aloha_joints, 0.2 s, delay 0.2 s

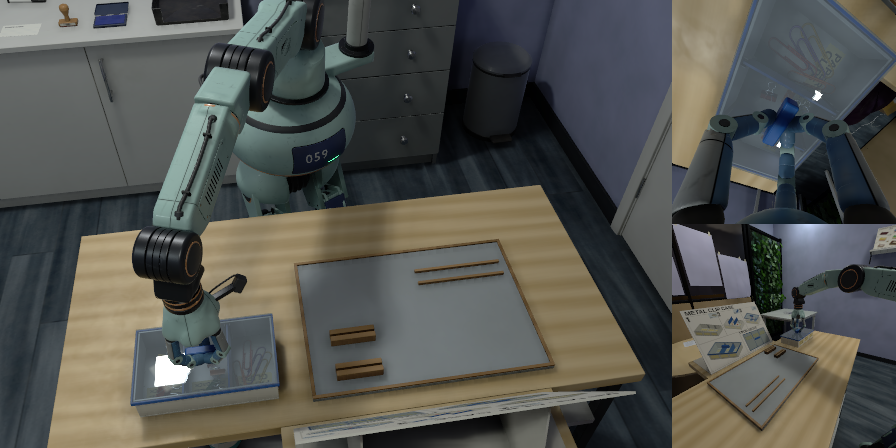R joints 44 67 36 6 75 -21, 498 -476 71, 0 5 -100, 91 -41 -2, 9, tips 0 -18 145, 5 8 141, -5 8 141. Torso joints 309. Base. Camera 1118 -609 982, -59 37 -72, 54 84 -1
[0.767, 1.170, 0.629, 0.104, 1.310, -0.367, 0.06, 0.000, -0.018, 0.145, 0.005, 0.008, 0.141, -0.005, 0.008, 0.141, 0.309, 0.000, 0.000, 0.000]

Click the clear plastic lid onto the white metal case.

[0.766, 1.213, 0.582, 0.107, 1.320, -0.366, 0.12, 0.000, 0.011, 0.126, -0.017, -0.010, 0.119, 0.017, -0.009, 0.119, 0.308, 0.000, 0.000, 0.000]
